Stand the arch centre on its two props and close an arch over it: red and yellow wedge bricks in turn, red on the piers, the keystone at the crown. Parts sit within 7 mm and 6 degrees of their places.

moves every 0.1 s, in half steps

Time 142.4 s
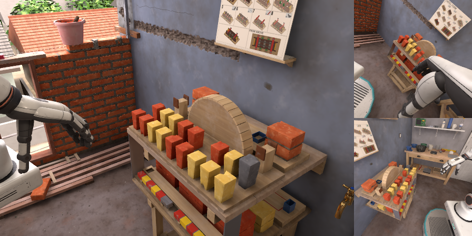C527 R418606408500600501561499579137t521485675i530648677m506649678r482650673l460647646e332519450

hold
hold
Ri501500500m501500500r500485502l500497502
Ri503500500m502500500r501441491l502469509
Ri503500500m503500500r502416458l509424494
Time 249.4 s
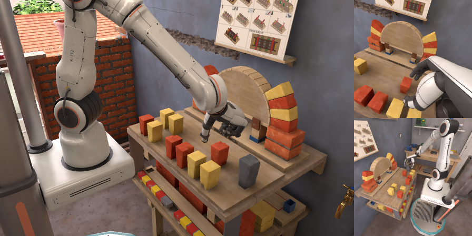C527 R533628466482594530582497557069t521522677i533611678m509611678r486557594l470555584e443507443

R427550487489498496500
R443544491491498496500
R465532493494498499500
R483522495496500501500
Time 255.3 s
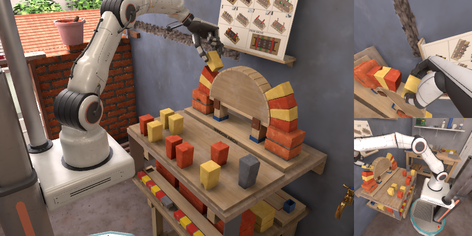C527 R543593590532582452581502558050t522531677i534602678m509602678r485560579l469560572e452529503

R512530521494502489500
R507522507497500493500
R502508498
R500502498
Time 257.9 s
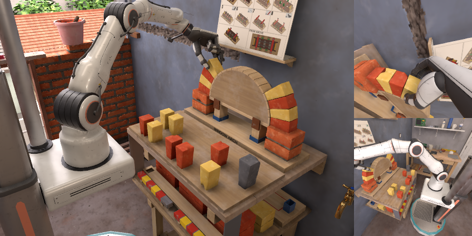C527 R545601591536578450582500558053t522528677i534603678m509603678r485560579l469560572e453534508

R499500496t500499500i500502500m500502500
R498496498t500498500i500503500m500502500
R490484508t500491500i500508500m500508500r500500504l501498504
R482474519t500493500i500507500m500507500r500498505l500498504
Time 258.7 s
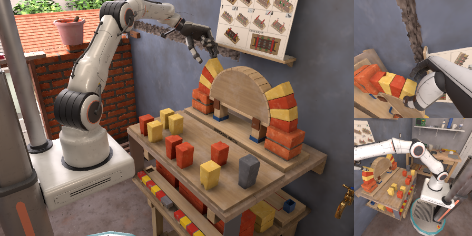C527 R536595597541576450580496561069t522521677i534612678m509611678r486558590l469557580e448533508

R421506478495500495500r500500503l501500502
R411516464494504499500l500500502
R411526454494506501500r500500502l500500502
R416532449494506501500
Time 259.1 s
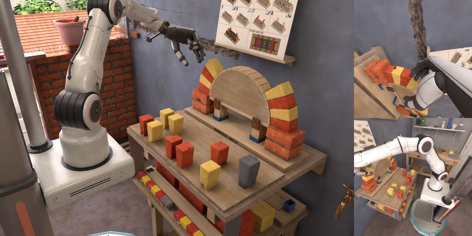C527 R518597590543573447580496560069t522521677i534612678m509611678r486558593l469557583e440526503

R419540445494504501500l501499501
R426544442493504503500l501499501
R431548439
R433552436495504503500
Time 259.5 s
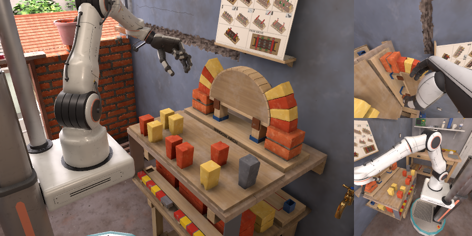C527 R501607578542572444581498559069t522521677i534612678m509611678r486557594l470555584e433520496

R434554434
R437552436
R436552434
R436552434498502502500
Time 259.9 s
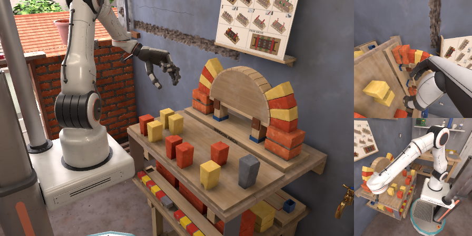C527 R487618564542571443581499558069t522521677i534612678m509611678r486557594l470555585e428515490

R438552434
R439554437
R439556437
R441554437
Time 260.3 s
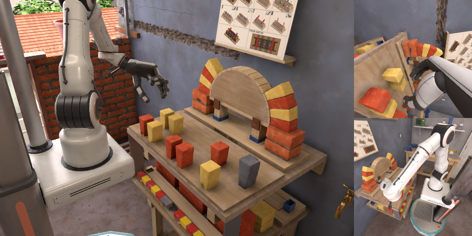C527 R473629551542571443581499558069t522521677i534612678m509611678r486557594l470555585e424514486

R450550445
R462544458
R476532475
R489522485
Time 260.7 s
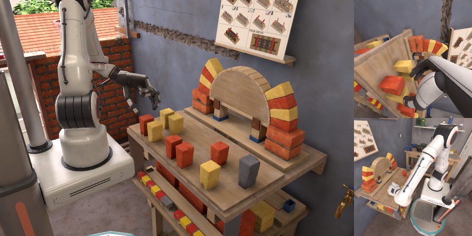C527 R465638542542570443582499558069t522521677i534612678m509611678r486557594l470555585e421514486

R497512493
R498506498
R500502500
hold
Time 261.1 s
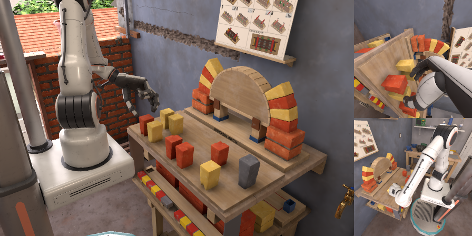C527 R464640541541571442582499557069t522521677i534612678m509611678r486557594l470555585e420514487

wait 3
R502500500
hold
hold
R502500498
hold
R502504498
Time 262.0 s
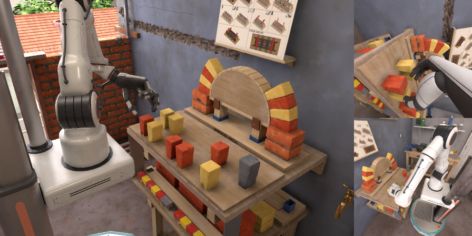C527 R464640542541571442582500557069t522521677i534612678m509611678r486557594l470555585e421514487

R502516498
R503532496
R501546496
R500554498t500503500i500497500m500496500
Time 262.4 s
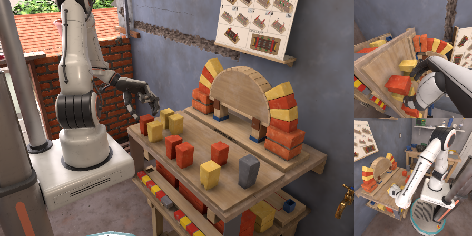C527 R464646541541570442582500557069t522521677i534612678m509611678r486557594l470555585e420517492

R502546498t500509500i500491500m500491500
R502534498t500512500i500487500m500487500
R500518498t499511500i500489500m500494500
Rt500499500i499499500
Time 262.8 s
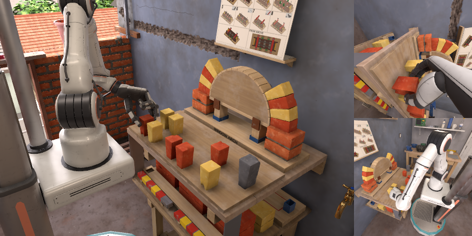C527 R464654542541570442582499557052t520528677i534602679m509602679r486557594l470555585e419520497

Rt502514497i499494498m499493497r500500498l500500498
Rt504530493i498488497m499486495r500500496l501500496
Rt506540488i498482495m499481493r500500496
Rt505539488i498481495r500500496l501501496
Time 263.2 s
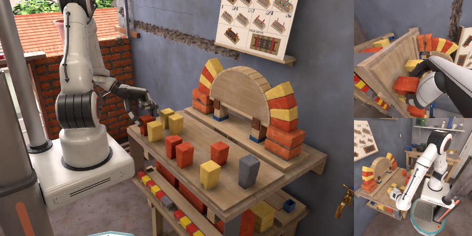C527 R464654541541571442582500557050t520530676i533601678m509601678r486557590l470556581e419520497

R502496498t505540488i498479495m499479493r500500496l501501496
R504478499500500502500r500501496
R508456500502500502500t504538489r500501496l500501497
R520428502505502505500t503536490i498481496m500481494r500501496l500501497
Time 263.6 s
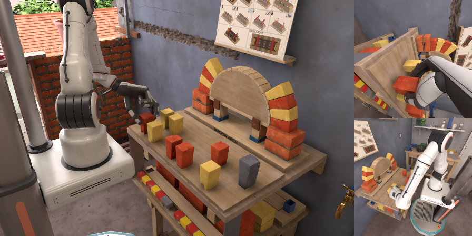C527 R465650542540571442582500557050t522530677i533601678m508601678r486558586l470557577e420518493

R534408503506502509500t502534491i498482496m500483494r500501496l500501497
R553402502509502514500t502533491i498483496r500501496l500501497
R567404501513502517500t501531492i498484496m499484495
R576412499513502515500t501530492m499485495r499502498l500501498
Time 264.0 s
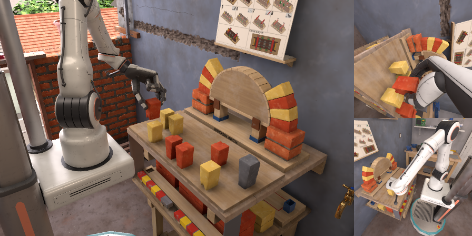C527 R474631542531579447583505556050t522530677i533601678m509601678r486559581l469558573e426509474

R584414496513502515500t501529493i499485497l500501499
R587424491514502513500r499502499
R593430486514502511500
R594436480513500509500r500501499
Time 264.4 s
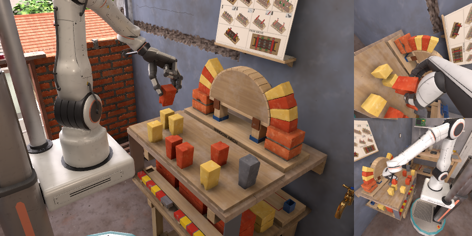C527 R493615541521587455583509556050t522530677i534601678m509601678r485561580l469559572e428506459

R596438476511500506500
R598442471509500504500
R598446469509500504500
R598450467510500502500
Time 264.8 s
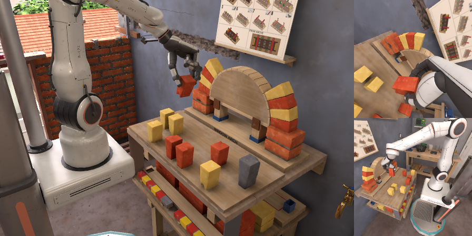C527 R513602536516591462582510556050t522530677i534601678m509601678r486561579l469559572e428505454

R598452467508500500500
R597454464508502500500
R599454463508502500500
R597454462508500500500
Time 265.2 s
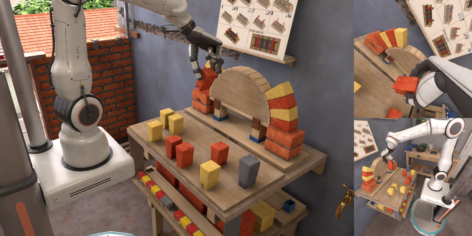C527 R534593529513594468582507556050t522530677i534601678m509601678r486561579l469559572e431505454

R597456464506500499500
R599456465506502499500
R601458463508502502500
R603460464510502502500t500530493
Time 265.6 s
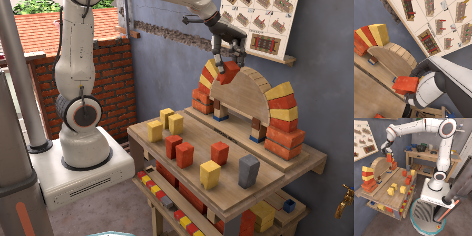C527 R555583522512596473583506556050t522530677i534601678m509601678r486561579l469559572e439507458

R605466466510502502500
R606476472512502502500
R609488475516500503500
R608506479519498506500
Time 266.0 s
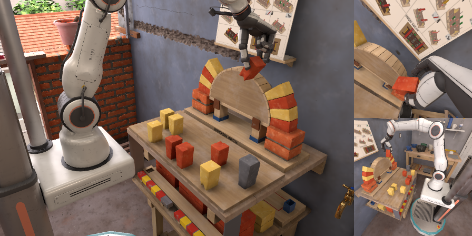C527 R578578516508598481583504556050t521530677i534601678m509601678r486561579l469559572e456512462

R603520484519498506500
R584532490517498505500t502529493m500486496
R564536495516498503500
R537530497512500500500
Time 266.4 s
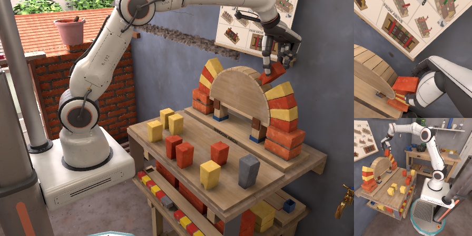C527 R597584515502600494581502558050t521530677i534601678m509601678r486561579l469559572e473521463

R518522500
R504512501504500499500
R500506500502500500500
hold
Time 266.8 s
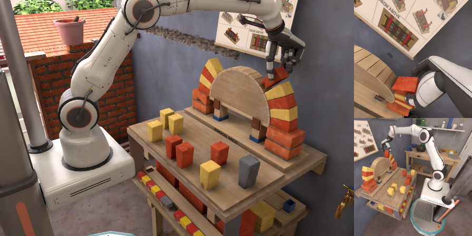C527 R599588515502600497581500558050t521530677i534601678m509601678r486561579l469559572e476522463

hold
hold
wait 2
R499498496
R497498495t503529493
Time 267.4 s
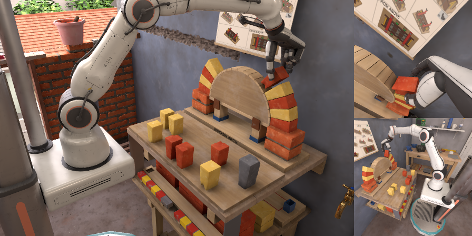C527 R599588515502600497581500558050t521530677i534601678m509601678r486561579l469559572e475522463

hold
hold
hold
R501508496
R503516496502500500500
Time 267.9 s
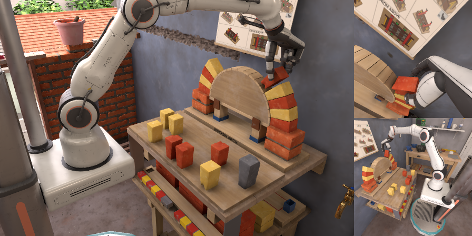C527 R599588515502600497581500558050t521530677i534601678m509601678r486561579l469559572e475522463

R503520496
R503514496502502500500
R501506496
R501502496502500500500
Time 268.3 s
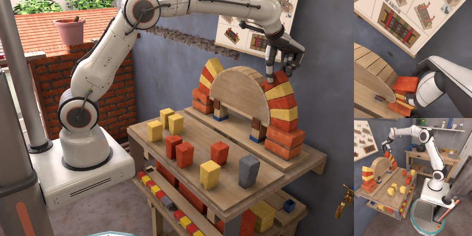C527 R599592515502600498582500557050t521530677i534601678m509601678r486561579l469559572e476522463

Rt504530493m499485495
hold
hold
R500504498t501515497i499492498m499492498
Rt499500500i500499500m500500501
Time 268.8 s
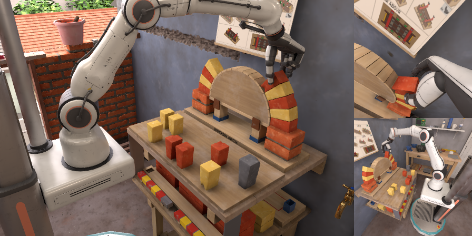C527 R599592515502600498582499558052t521528677i534601678m509601678r486561579l469559572e476523463

Rt500499500i500501500m500501500
Rt500499500i500502500m500502500
Rt500499500i500503500m500502500
R501498496t500498500i500503500m500503500
R502480492t500493500i500508500m500508500r500498505l501498504
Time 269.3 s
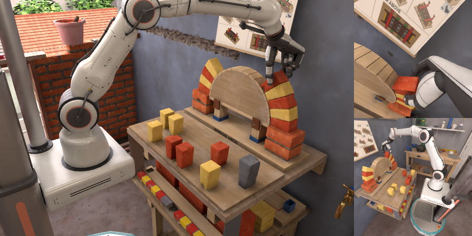C527 R600592515502600498582499558057t521526677i534604678m509604679r486561579l469559572e476523463

R502460490502500498500t500494500m500508499l500498504
R496442491509498496500t500497500r500496506l501497508
R485438493515498497500m500501500r500498507l500499505
R467444489516498499500r500499506l501499503
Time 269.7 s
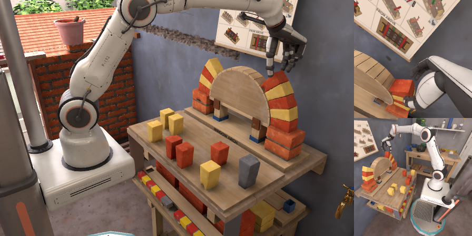C527 R598581514504600504581494558069t521521677i534611678m509612678r486557587l469556579e473520460

R450462486518498502500i499500500r500500506l501500502
R429482478517498507500r500500503l501500502
R416500469516496513500r500500503l500500502
R409518464515496517500l500500503
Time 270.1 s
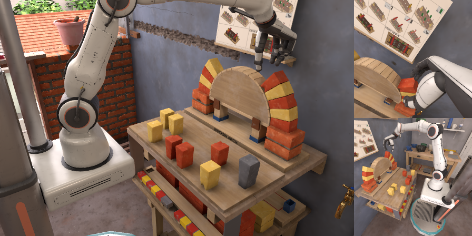C527 R584576511500599517580490559069t521522677i533611678m509611678r486557593l470556582e460512455

R410534460513496519500
R414548458511496518500
R419556457511498518500
R422564460511498518500
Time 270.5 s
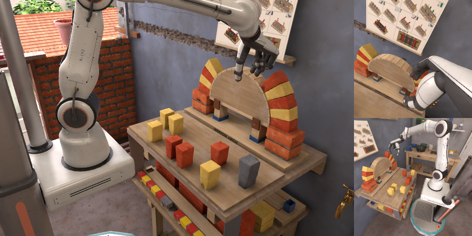C527 R564585503489596526580493559068t521522677i533611678m509611678r486557594l469556584e448508450

R425570458511498516500
R427574459509498514500
R428572461509498514500
R430574462507500514500
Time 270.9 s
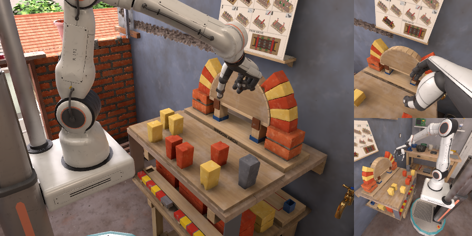C527 R548599495480592534580495559068t521522677i533611678m509611678r486557594l469556584e441506448

R430576462506500511500
R428576461506500509500
R428574463505500507500
R428574463503500507500
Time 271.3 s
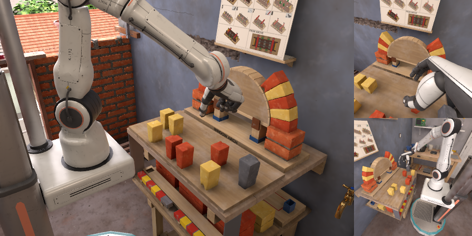C527 R532615488476589539581497558068t521522677i533611678m509611678r486557594l469556584e438506447

R429572465503500507500
R429574465503498507500
R431572468503498507500
R442564472501500506500
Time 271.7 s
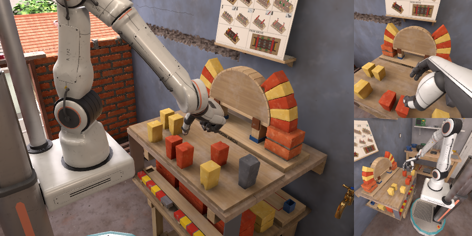C527 R516630481473587541581498558068t521522677i533611678m509611678r486557594l469556584e438506445

R455556479
R472540486
R485526493500500502500
R495514495
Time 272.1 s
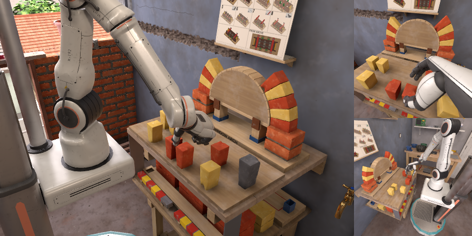C527 R509639478472586542582499557068t521522677i533611678m509611678r486557594l469556584e441507444

R500508498
hold
hold
R500500498
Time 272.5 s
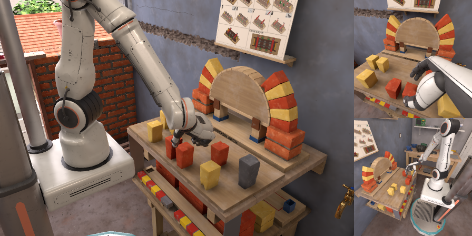C527 R509640478471586542582499558068t521522677i533611678m509611678r486557594l469556584e442507443

hold
R500504498
R502516498
R502532500
